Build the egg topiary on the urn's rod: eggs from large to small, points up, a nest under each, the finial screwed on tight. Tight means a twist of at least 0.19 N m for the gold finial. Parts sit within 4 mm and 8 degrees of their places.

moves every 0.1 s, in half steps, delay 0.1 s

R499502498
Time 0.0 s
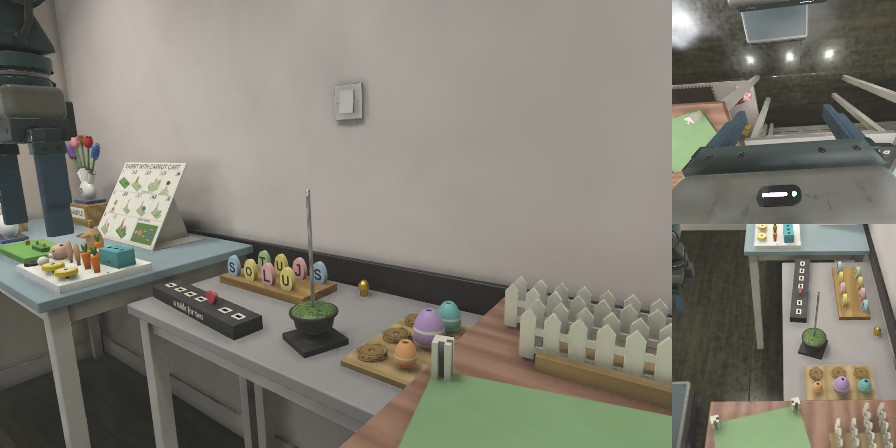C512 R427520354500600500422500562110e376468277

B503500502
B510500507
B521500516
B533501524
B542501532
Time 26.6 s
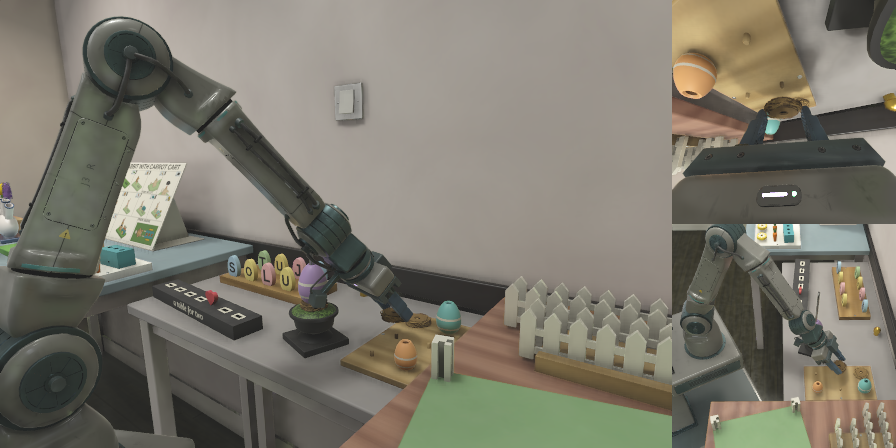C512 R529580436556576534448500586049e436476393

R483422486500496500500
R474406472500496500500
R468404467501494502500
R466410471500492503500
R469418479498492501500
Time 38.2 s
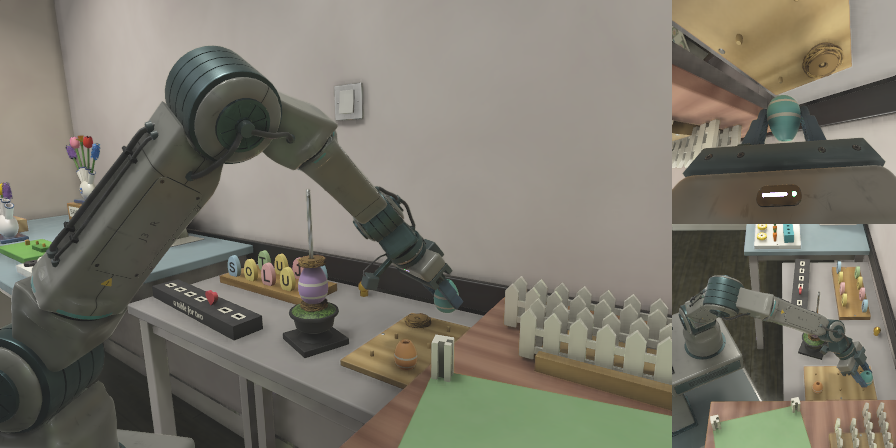C512 R553575441560576526460500592044e471491363

R440400500500488500500
R435404500500488500500
R429406502500488500500
R429408502500486500500
R430408501500486500500e433472472
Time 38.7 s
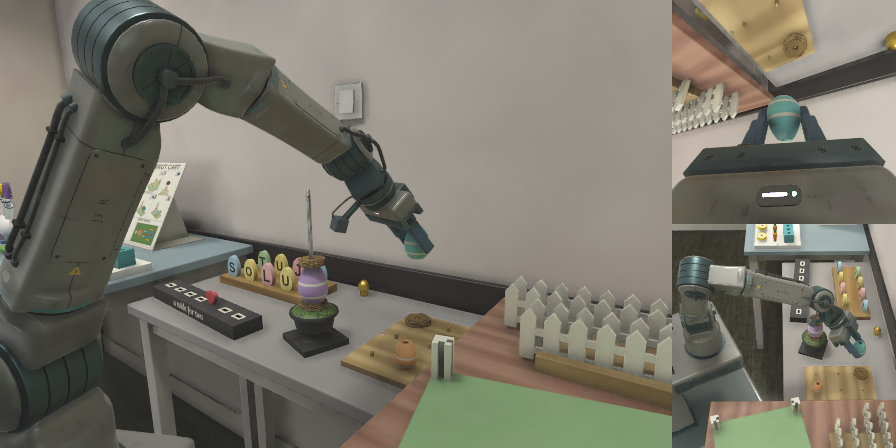C512 R538549441557576532451500587044e454480355

R430408501500486500500e436478473
R427408503500486500500e448486468
R428408500500486500500e464496460
R425412500501486502500e476502455
R416418499501486502500e481506456
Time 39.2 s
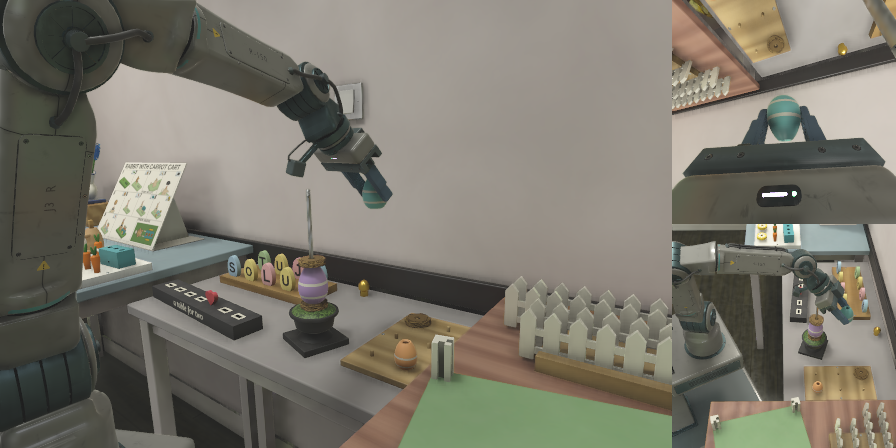C512 R519525442553576538441501580044e439475346

R406436500498488501500e484506456
R401456499498488501500e486508457
R410486502500490500500e488508463
R429510499501494502500
R460522499
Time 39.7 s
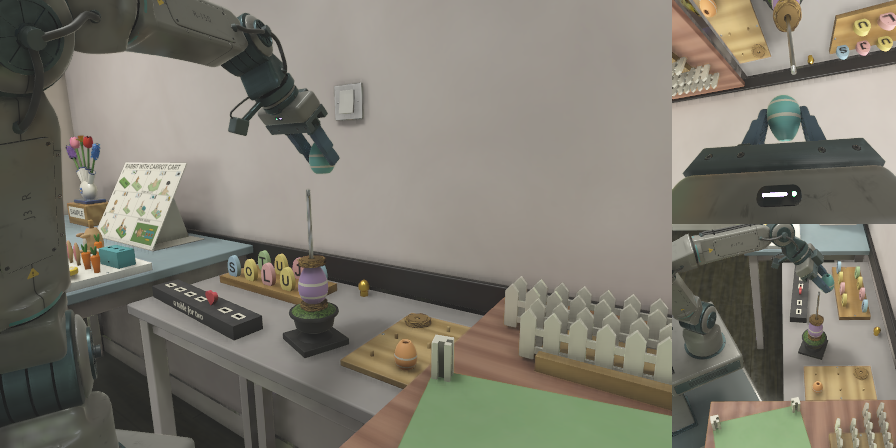C512 R495511442548576544432501573044e435477335

R487520500
R498512501500498500500
R500504500
R500500500500500500500
hold
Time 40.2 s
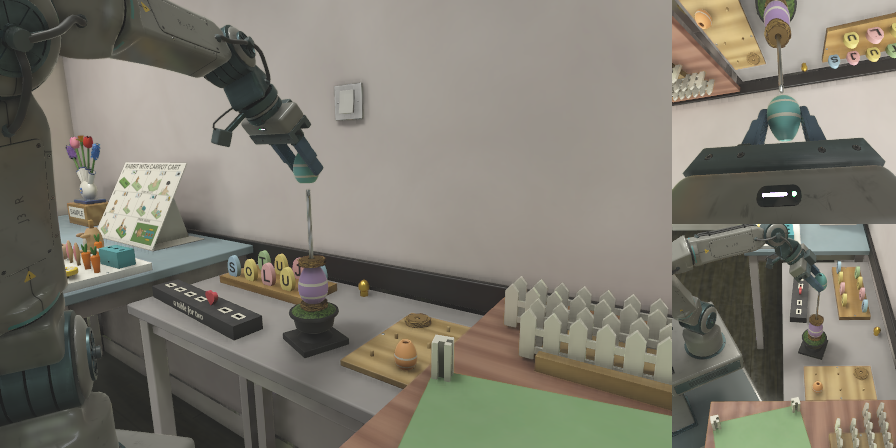C512 R490515442547576545431500572044e434477333

R502502499
R502508499
R503516500
R501520502
R502522499
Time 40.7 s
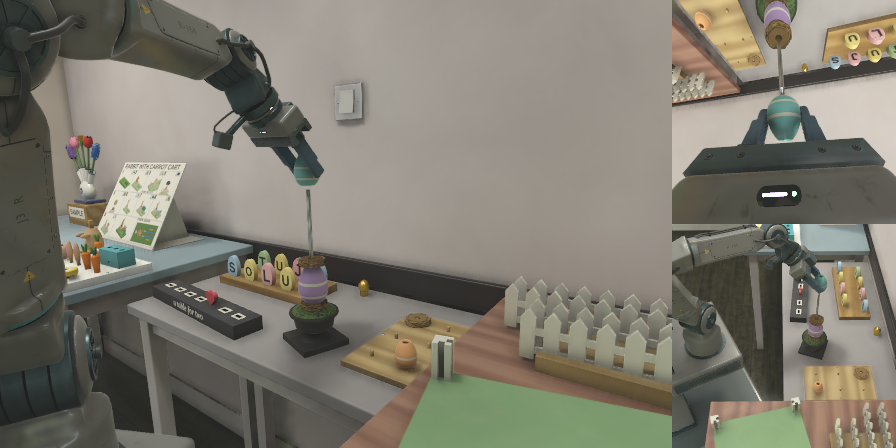C512 R490516442547576545431500572044e434477333

R500530500
R500544500
R500562500e498500501
R500578500e498498507
R500588500e492492515
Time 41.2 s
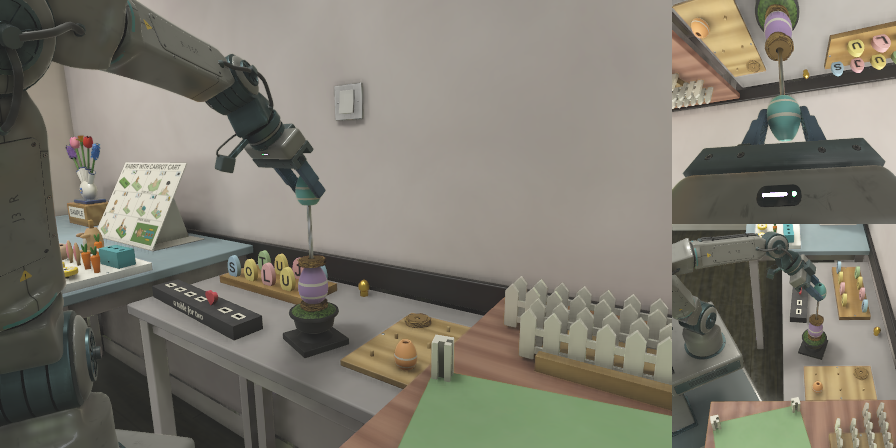C512 R490527442547576545431500572044e433477333

R500588500e486488524
R500574500e486488527
R500558500e488488526
R500538500e491492520
R500522500e493494514
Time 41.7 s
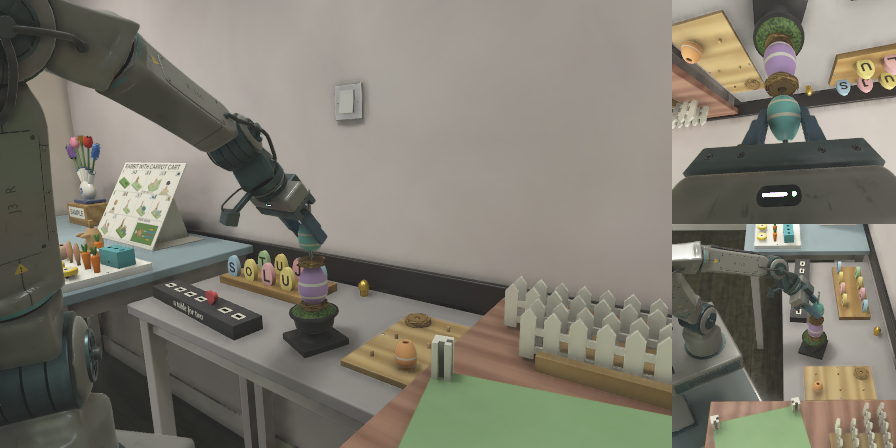C512 R490547442547576545431500572044e430474339

R500510500e498498507
hold
hold
R500500500500500500520
hold
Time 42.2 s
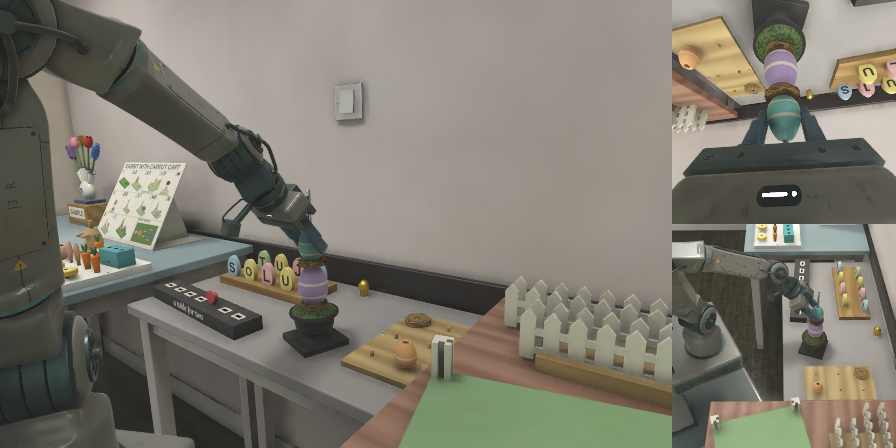C512 R490550442547576545431500572044e429473341

hold
hold
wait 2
Re489496506
Re474490516
Re465488524
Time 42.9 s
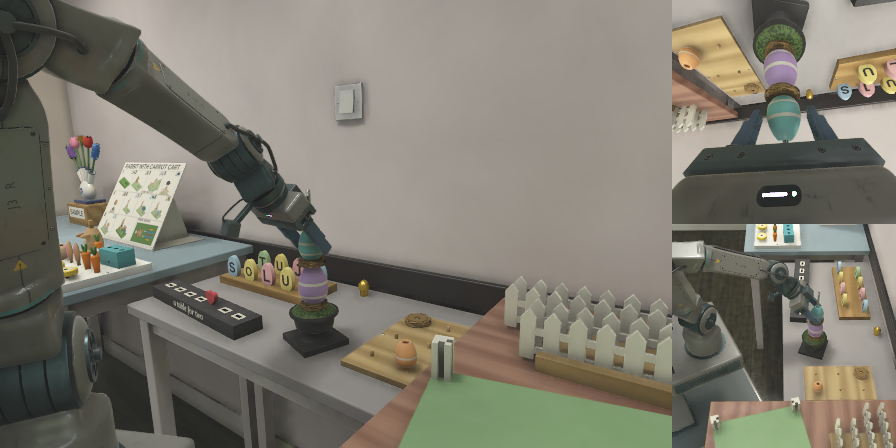C512 R490550442547576545431500572064e428473341

Re464488525
Re468490524
Re471492521
Re473494520
Re474496519
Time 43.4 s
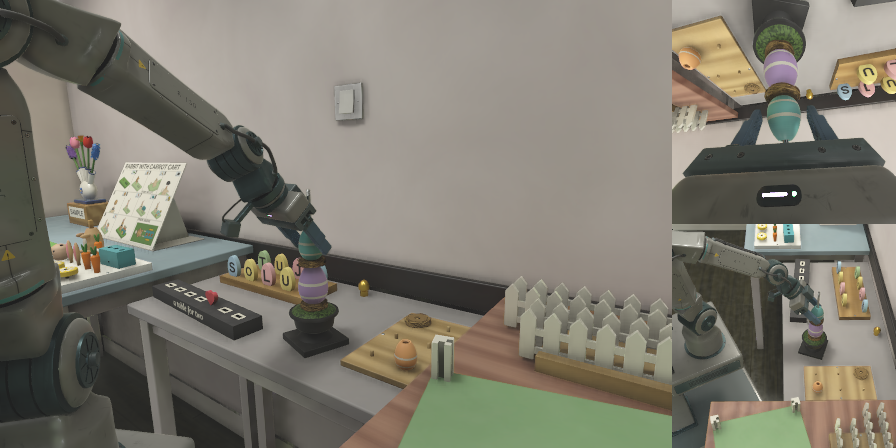C512 R490550442547576545431500572064e420470347

Re477496519
Re479496515
R488496489
R475492474
R458484452
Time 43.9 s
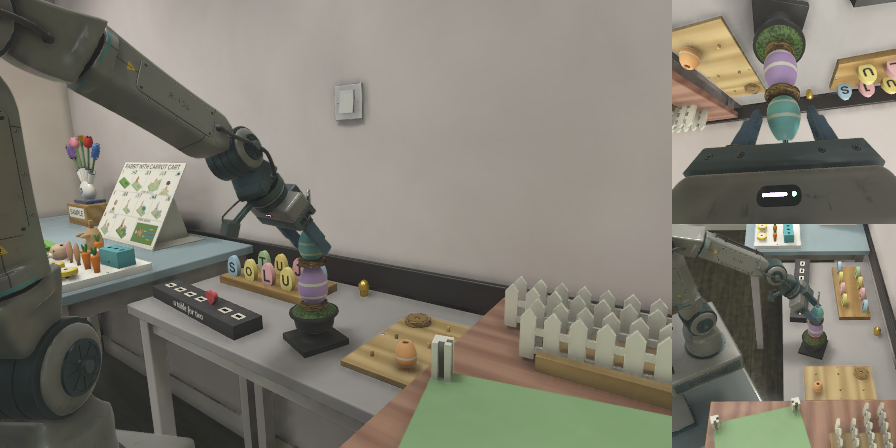C512 R490550442547576545431500572064e414470350

R447482440
R460486452e457516442
R483494480e464504491
Re473496517
Re480496519
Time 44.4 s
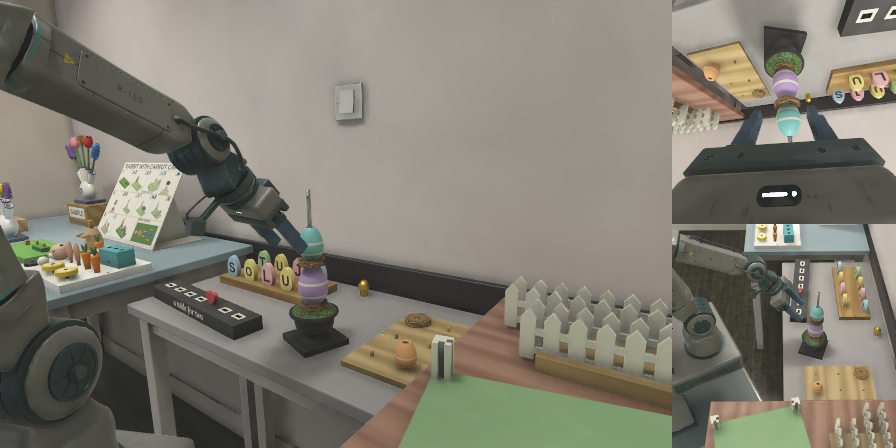C512 R480546431547576545431500572064e405473336

R506498492e482498512
R524490467500502500500
R551482445500504500503
R579486451e521498501
R599500472500504500500e545488533
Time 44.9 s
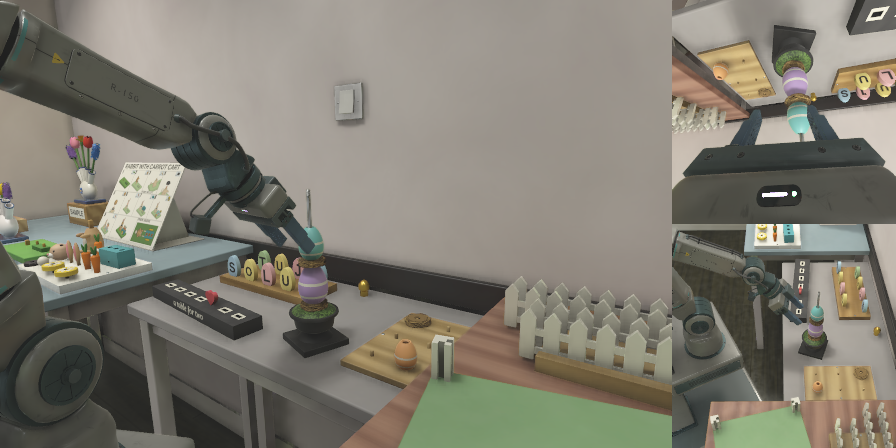C512 R485544425547576544432500573067e402473336

R609516493
R605524504500504500500
R583528512500504500500
R561530517e535490577
R549530519500504500500e524492589
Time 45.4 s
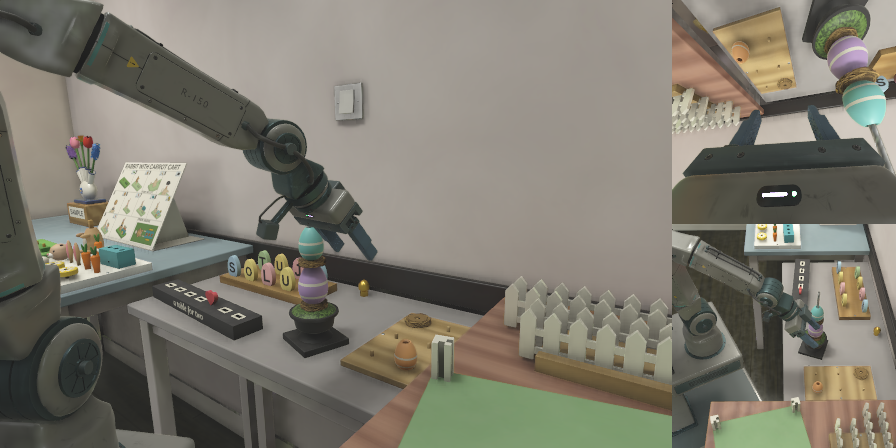C512 R510548422548577543434499575067e416470349

R542528520499504498500e508494607
R535524520e495500619
R529524520e498506611
R528524521
R527526520502502499500
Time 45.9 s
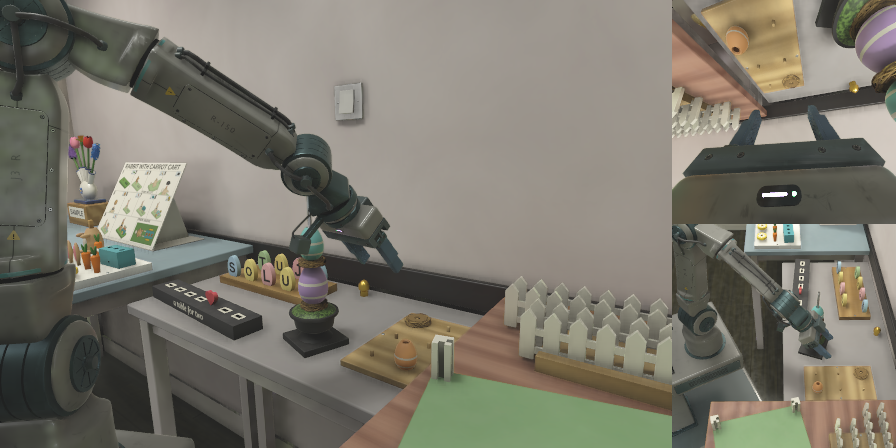C512 R520554427549576542435500576067e418469376

R526528522
R533544537500502500500
R543562552500502500500
R548576564500502500500
R545576564500504500500
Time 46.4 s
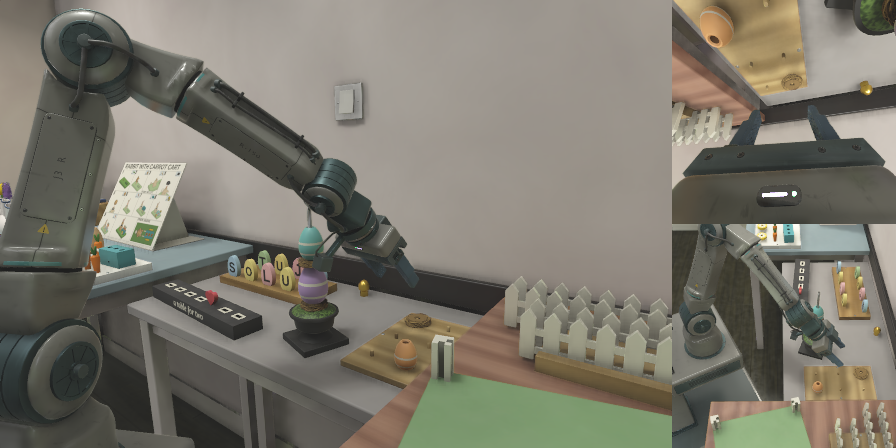C512 R530566436550576541436500577067e426475396

R537564557
R528550547502502499500
R520532530
R511520519
R505508509
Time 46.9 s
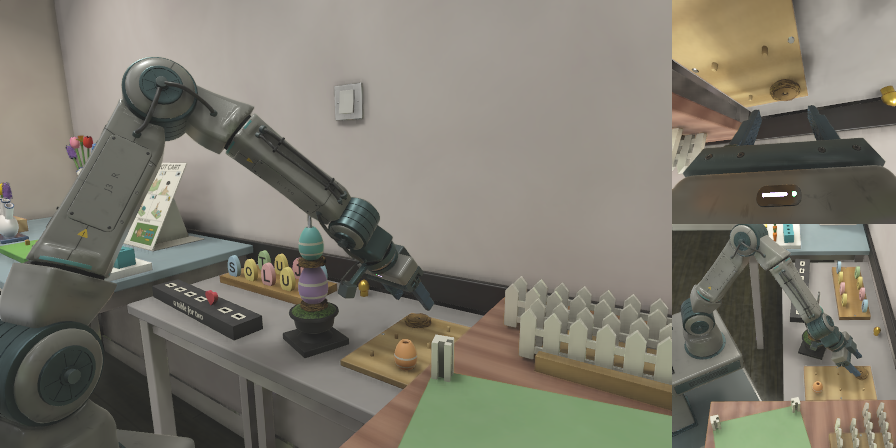C512 R538581448551576540438500578067e438485412

hold
hold
R503512503
R506526508
R510538512
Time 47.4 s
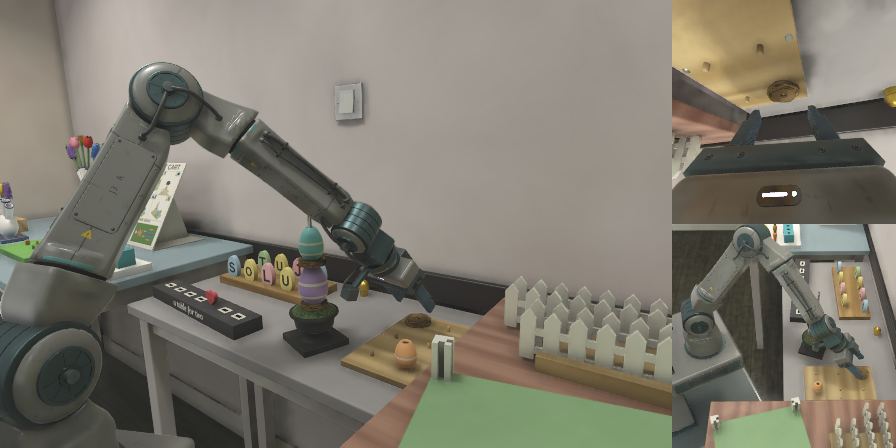C512 R540583450551576540438500578067e439487414

R512538511
R509530508
R505518506
R501506502
hold
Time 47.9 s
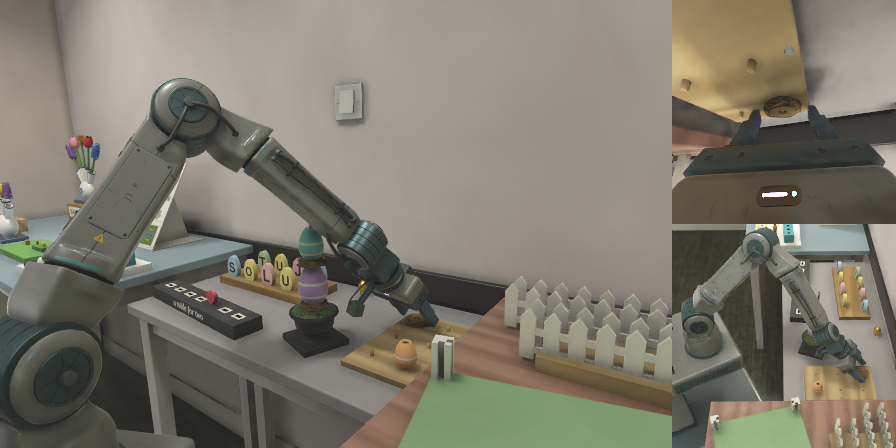C512 R542591453551576540438500578067e443492418

hold
hold
R500500500499498498476
hold
R500500500500500500500
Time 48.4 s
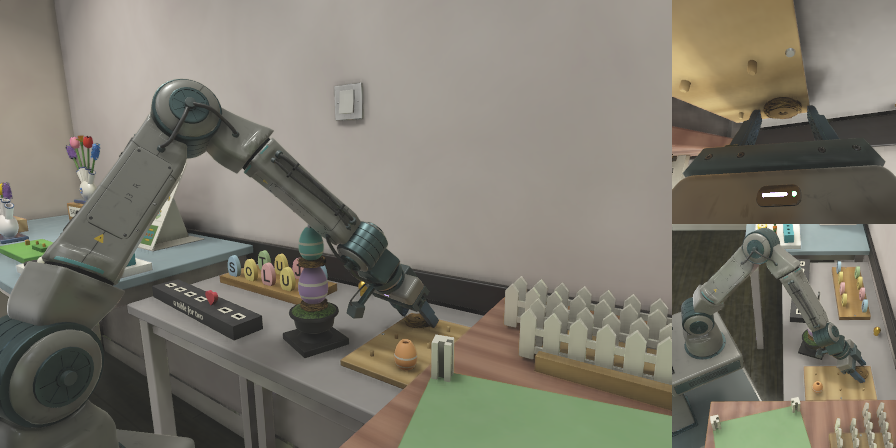C512 R542591453551576540437501578051e444492418

hold
hold
R500500500500500500494
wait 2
R500482500
R500460500
R499428498
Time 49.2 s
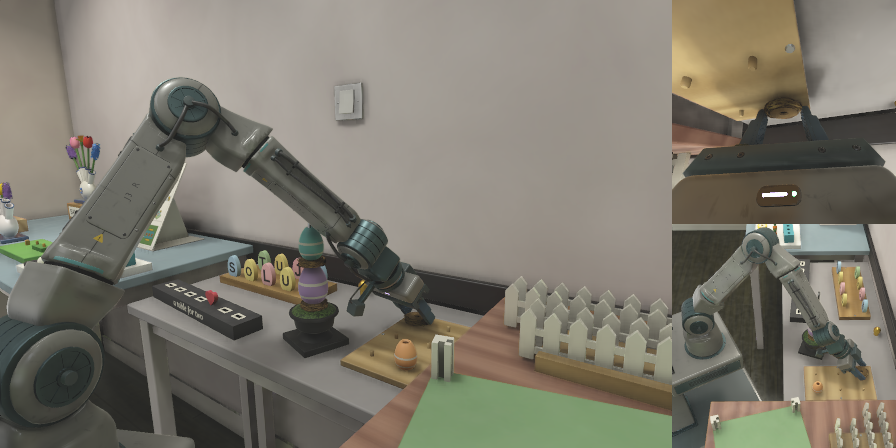C512 R542589453551576540437501578049e443491418

R495406494
R489394486
R482392478500498500500e446464467
R473396473
R463398474500498500500
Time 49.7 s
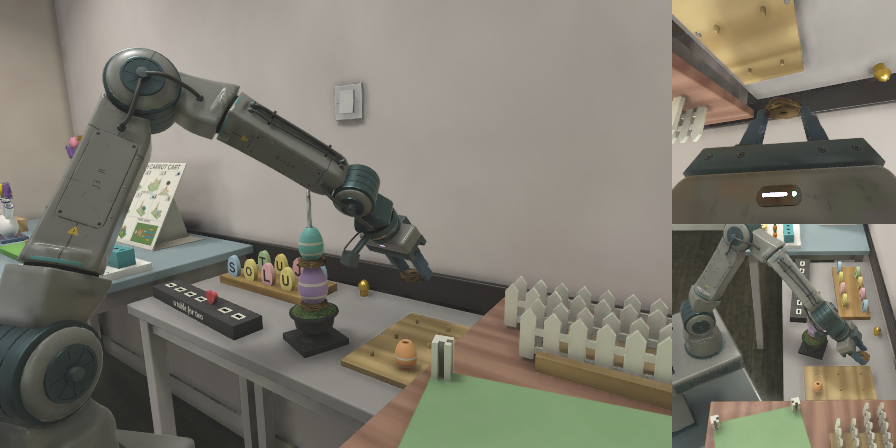C512 R539564449551576541437501577049e433482409

R457400479500496500500
R450400487e440468440
R444402492500496500500e441472438
R439408496500496500500e451472421
R449426498500496500500e467478423
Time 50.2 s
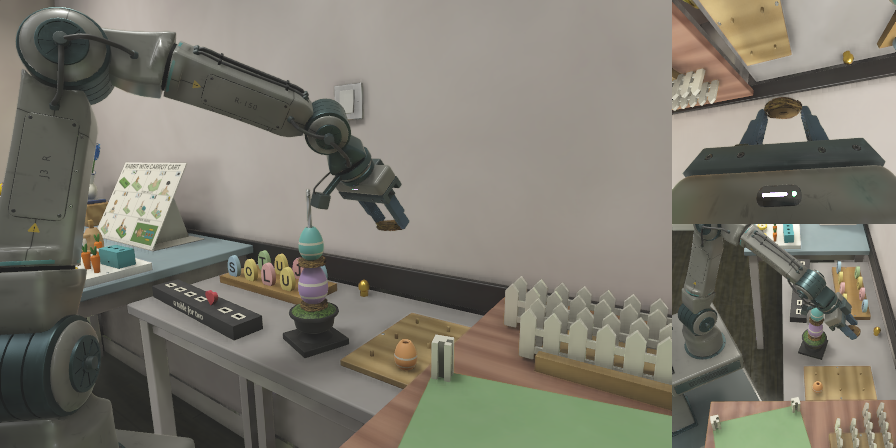C512 R526538445550575543435501576049e417473394

R462444501e478486443
R466454502498498501500e472494476
R460452502498498501500e452502511
R443440503500496500500e422510534
R423432501500496500500
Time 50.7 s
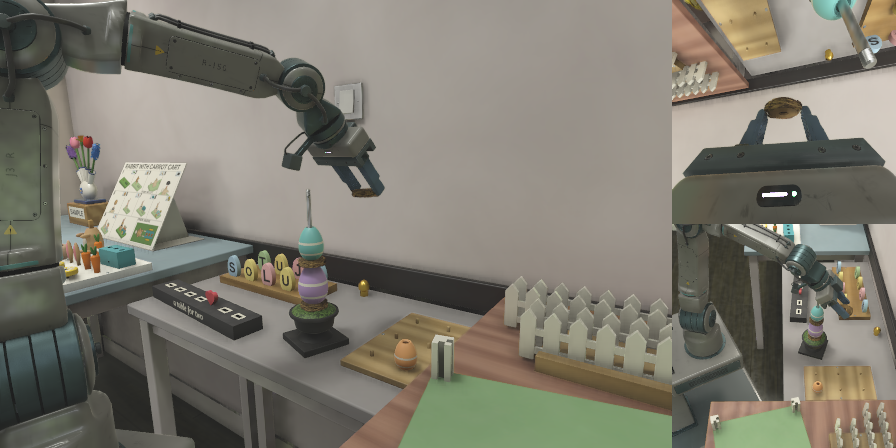C512 R515523445549576543433501574049e408470383

R406444493500496500500
R403468487
R418496485501498502500
R441518489
R474526493
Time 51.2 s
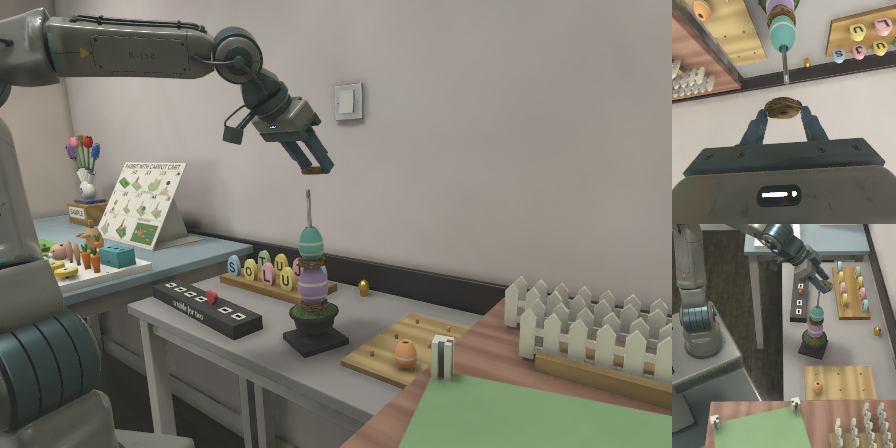C512 R492514443548575545431500572049e382476390

R493522498498500501500
hold
R500504500
hold
R500500500
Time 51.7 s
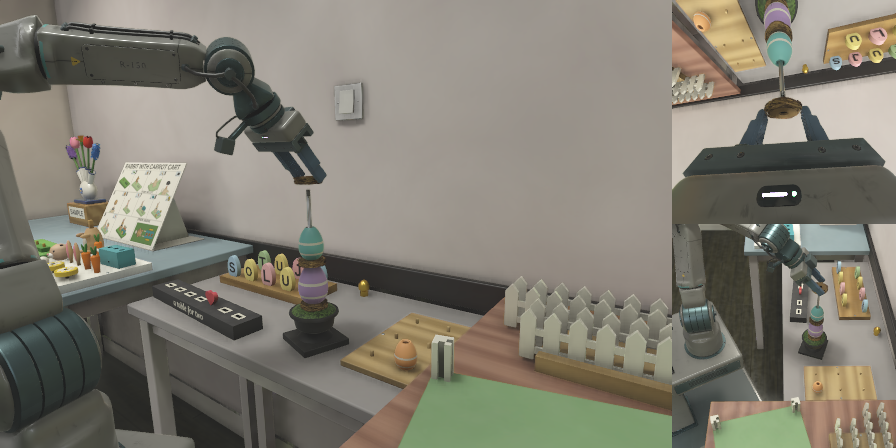C512 R490517442547576545431500572049e379477390

R500502500
R500510500499498498500
R497518500
R499522498
R500528500502500499500
R501544502
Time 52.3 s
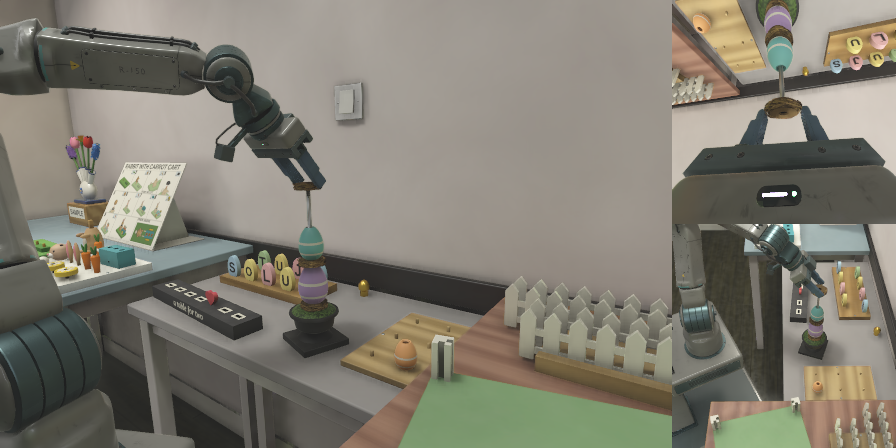C512 R490520442547576545430501572049e378477390

R500560500
R500564500
R500558500
R500540500
R500522500
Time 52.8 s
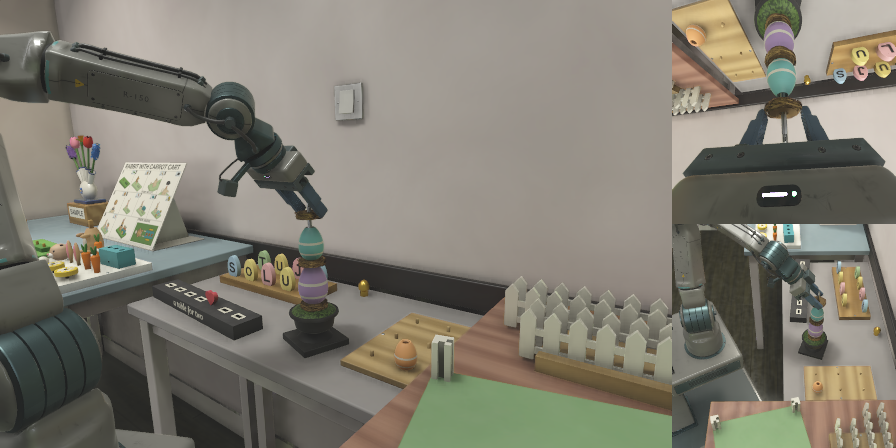C512 R490534442548575546430501572049e380476388

R500508500
hold
R500500500
hold
R500500500500500500521
hold
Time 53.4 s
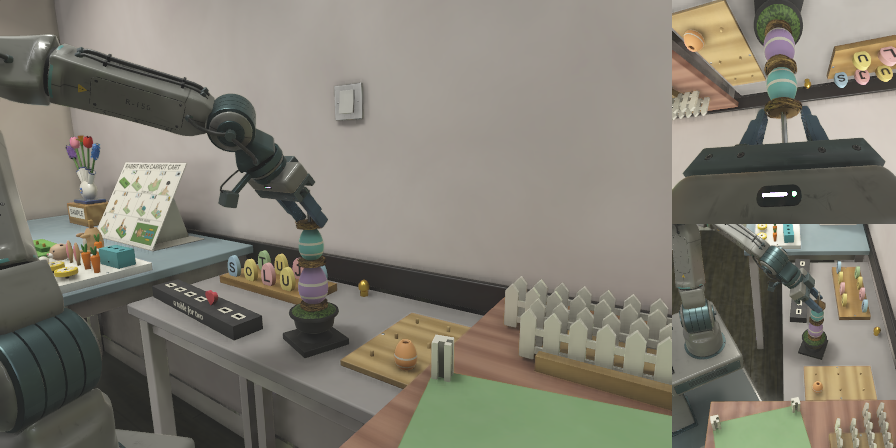C512 R490537442547575545430501572049e381476388

hold
hold
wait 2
R487496487
R474494472
R456492450e440520487
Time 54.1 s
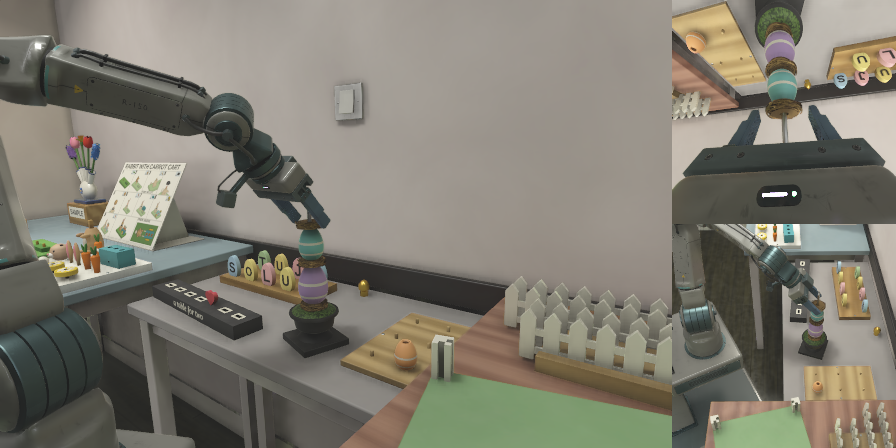C512 R489537441547575545430501572070e379476388

R454498432500504500491e433526485
R483520423500510500500e462516492
R525548427498514501497e507500515
R560568437498518501500e548486533
R571572451498520501500e574476527
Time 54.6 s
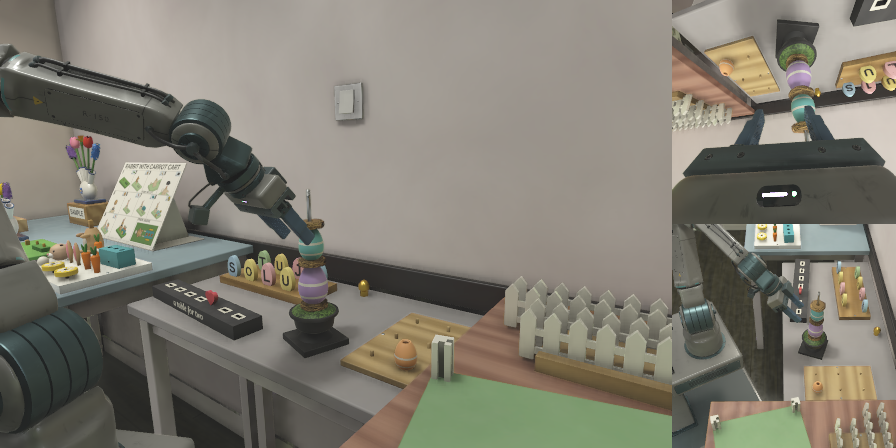C512 R486542424551575542436501577058e370480386

R576574460500520500500e595466499
R574568467500518500500
R546542480500512500500e565482493
R518514493e517504527
Re490516550
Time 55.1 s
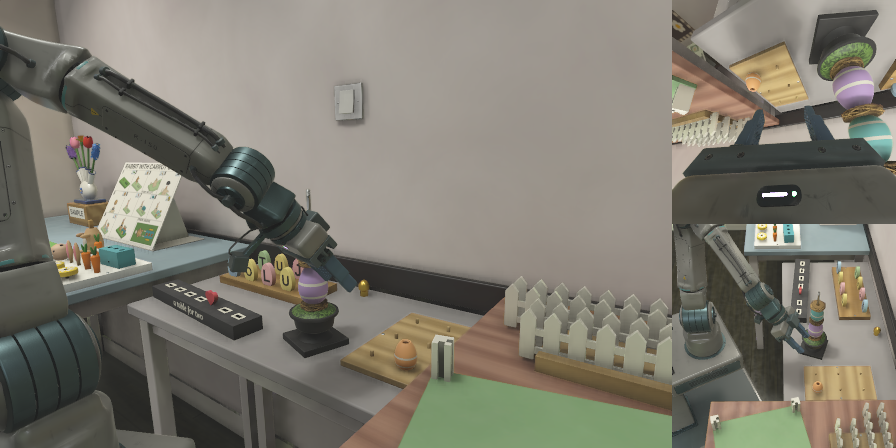C512 R502558415556576535447500585058e391473387

Re488520557
Re490524563
Re491528567
Re493534570
R502502499500502500497e498536569
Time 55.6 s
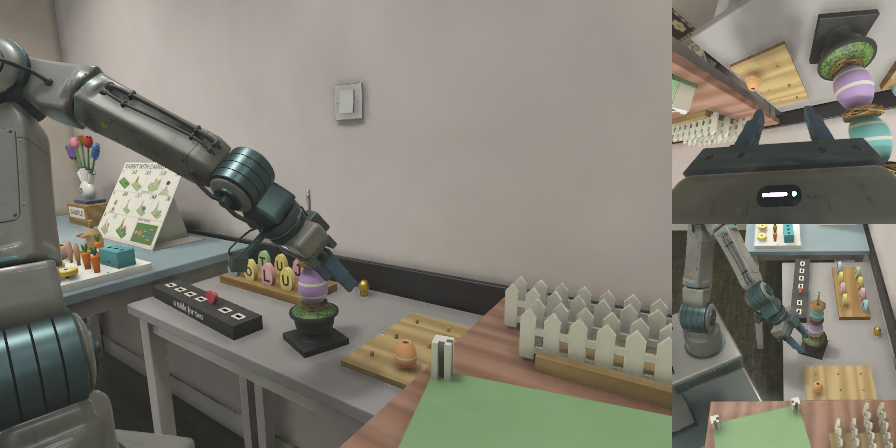C512 R502557415556576534447501585058e388478402

R526524491500506500500e534514544
R560552481500514500500e580486506
R580570475501518502500e612476485
R582570476500520500500e616490495
R572562480500518500500e598508518
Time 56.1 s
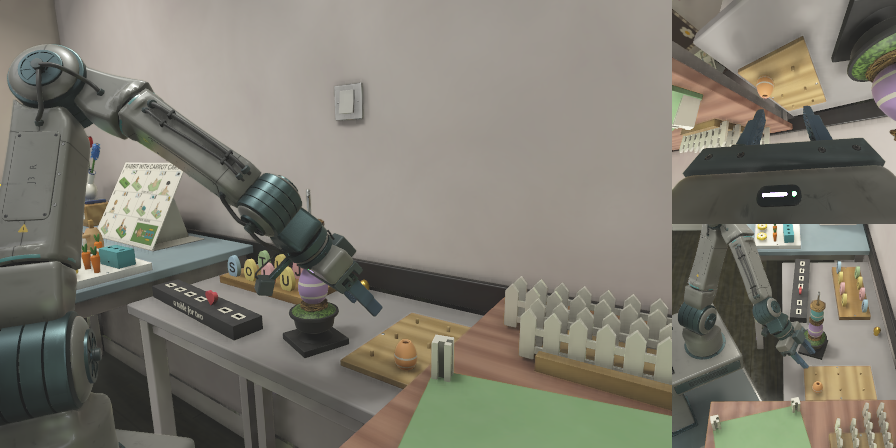C512 R514569412559576529456500590055e402480410

R557550484500514500500
R538534489500510500500
R523520494
R510508497500502500500
hold
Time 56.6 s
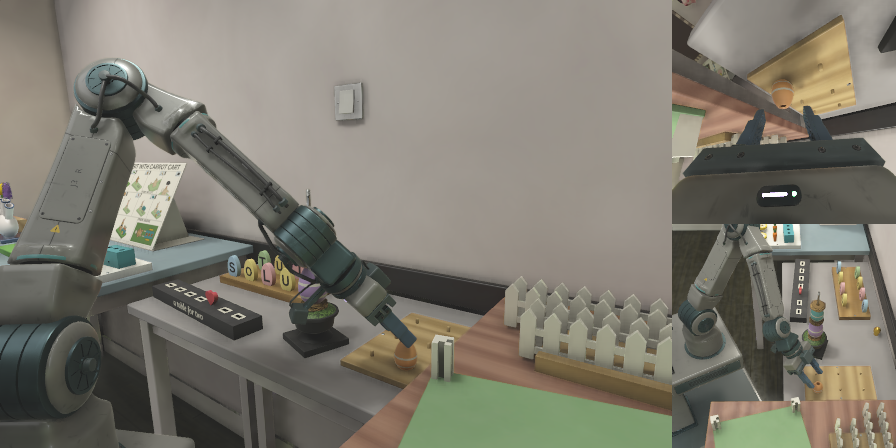C512 R526579408561576523465500594055e420484416

R500500500
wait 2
R503512503
R507528505
R512542505
R515546506
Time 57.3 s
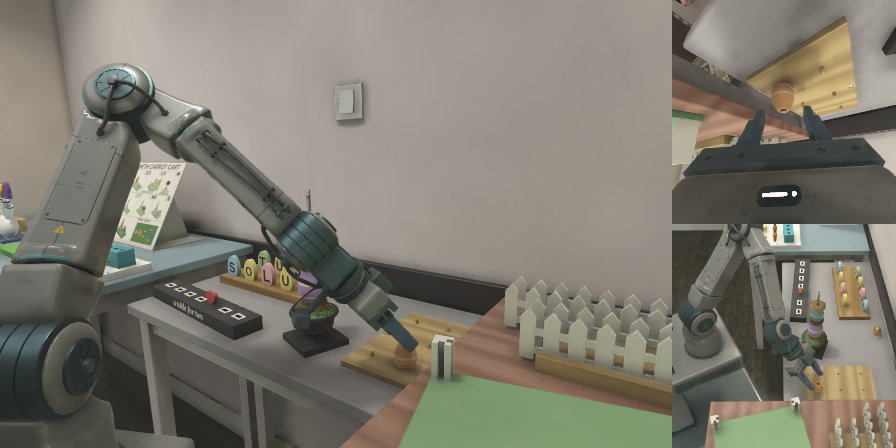C512 R526581409561576523465500594055e422486419

R512540505499498498500
R508526504
R503512500
R501504502
hold
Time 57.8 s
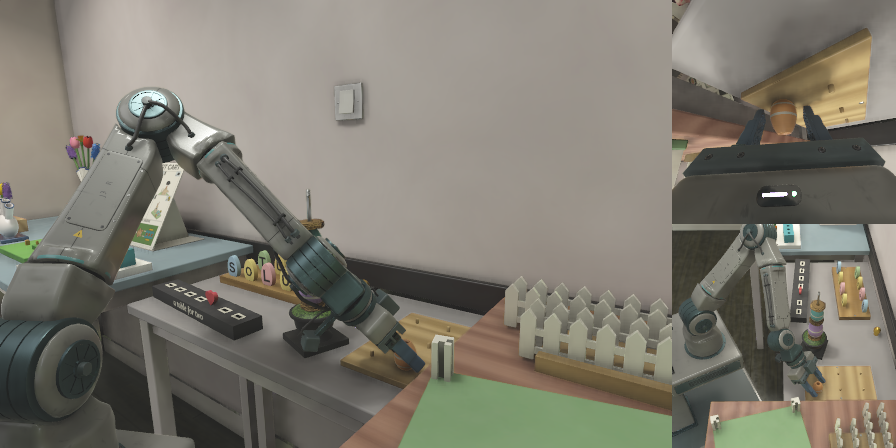C512 R529590410561576523464501593055e429493427

R500500500
R500500500500500500474
hold
hold
hold
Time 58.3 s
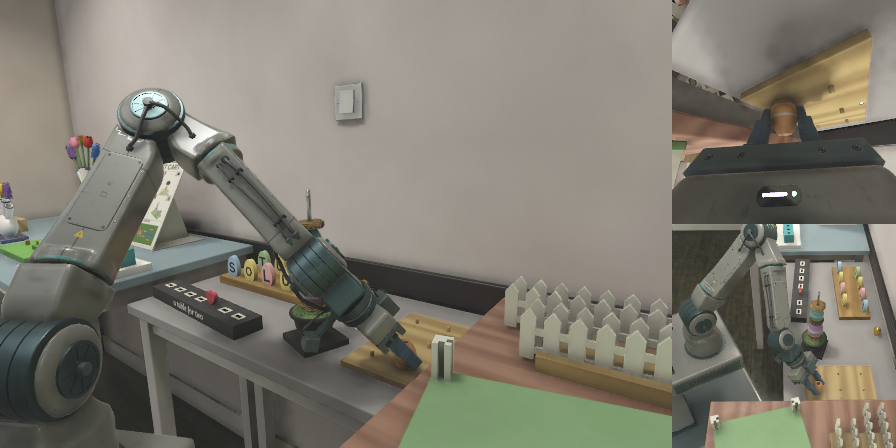C512 R529590410561576523464501593035e429493427

hold
R500500500500500500492
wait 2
R500482500
R500460500
R497432503
R491412508500496500500
R483400514500492500500e435446431
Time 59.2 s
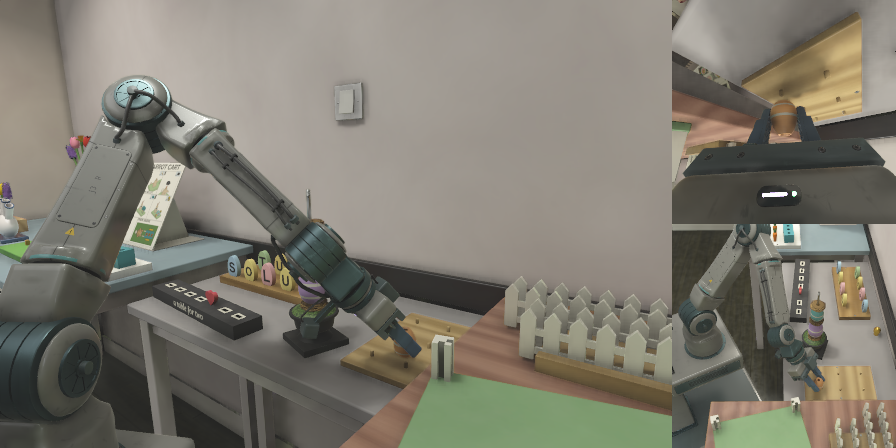C512 R529582410561576523464501593035e424487421

R477396519500490500500e428466453
R470400527500488500500e425484479
R466400528500488500500e427498496
R463404531500486500500e430506506
R461404535500484500500
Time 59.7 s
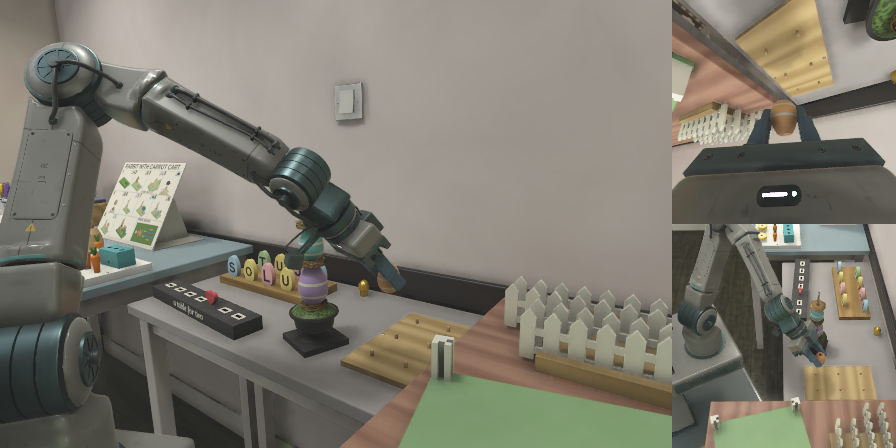C512 R522556416559576528456501590035e406480410

R461404535500484500500
R460404533500484500500
R458404534500484500500
R460404536500484500500
R455410540500482500500e467508501
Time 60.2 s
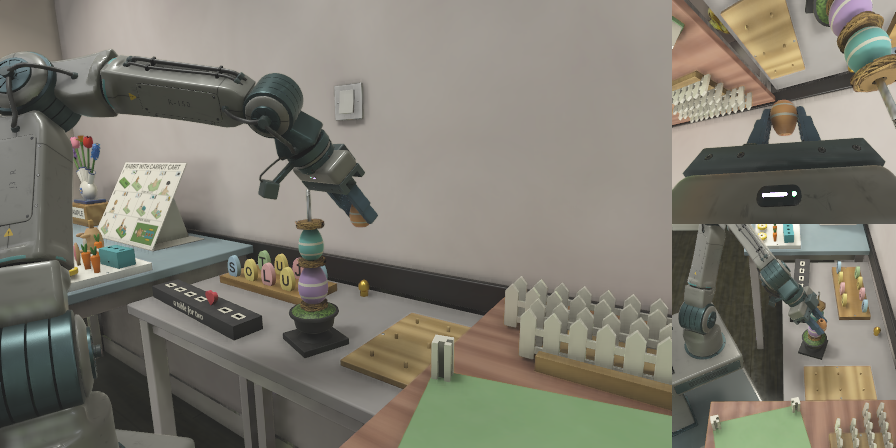C512 R511530424555576536444501583035e392482411

R446420545500482500500
R434438555500484500500
R428460560501486502500
R437490552501490502500
R454512538500492500500
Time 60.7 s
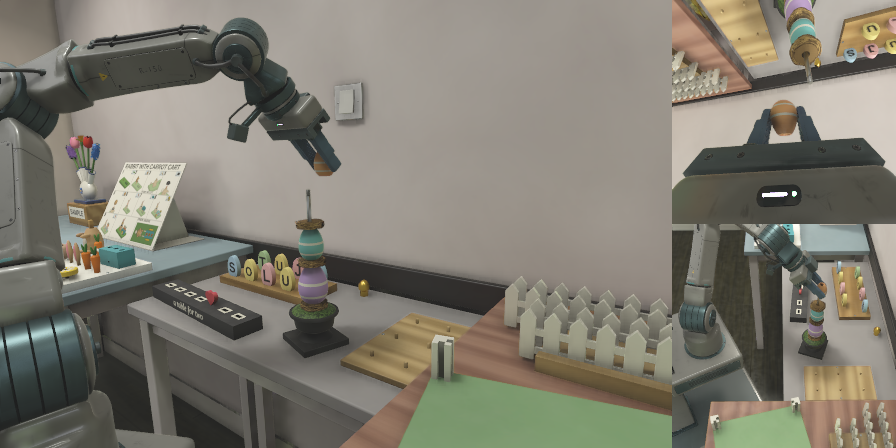C512 R496512437549576543433501574035e381485411

R477522522
R494520508
R500512500
hold
hold
